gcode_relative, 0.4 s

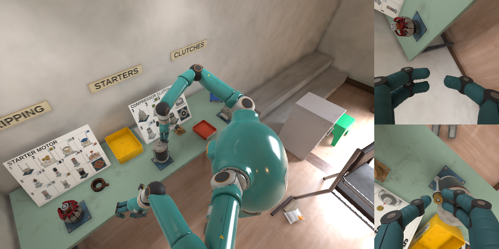R 448 -37 194, 0 0 -100, -17 99 0, 16, tips 0 -17 146, 12 16 146, -12 16 146. L 425 432 242, 54 27 -79, -76 -25 -60, 20, tips 0 19 130, 12 -18 131, -12 -18 131. Base. Camera 100 606 1087, 22 -65 -73, -95 -32 0

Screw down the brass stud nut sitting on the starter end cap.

T1 G91 G1 X0.9 Y0.3 Z1.9 A0.0 B0.0 C29.4 S16.7
